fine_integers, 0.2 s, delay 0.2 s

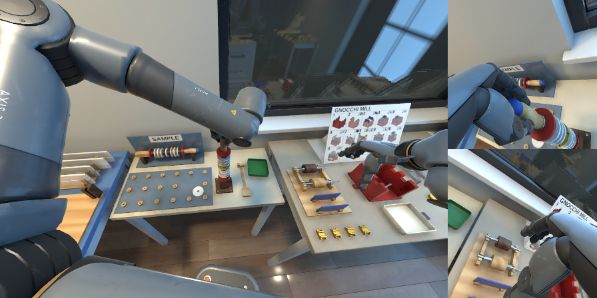R 453 -343 339, 0 0 -100, 100 0 0, 96, tips 17 -13 122, 29 106 123, 6 107 125, -18 107 121. L 529 70 329, 1 -1 -100, -58 -81 0, 19, tips 16 -29 123, 25 -64 125, 6 -64 124, -13 -42 57. Head 8 47. Camera 129 11 715, 67 10 -73, 15 -99 0
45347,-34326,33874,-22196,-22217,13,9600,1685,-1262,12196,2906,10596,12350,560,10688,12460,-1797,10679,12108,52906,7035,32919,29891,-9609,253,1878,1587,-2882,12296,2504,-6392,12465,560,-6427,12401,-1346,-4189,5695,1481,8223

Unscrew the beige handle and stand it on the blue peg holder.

45337,-34267,33883,-22190,-22217,6,9600,1683,-1258,12197,2905,10594,12351,560,10686,12460,-1797,10676,12109,52810,7004,32943,30898,-5452,163,380,1985,-5519,11313,2404,-4940,11957,560,-5279,11895,-1323,-4111,5746,1474,8225
